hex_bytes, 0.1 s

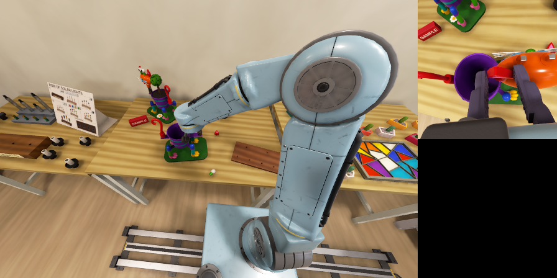R -98 412 464, -22 63 74, 97 9 21, 30. Base. Camera 693, 0 78 63, 100 0 0

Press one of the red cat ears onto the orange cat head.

8047F98088018087F6B82800800800
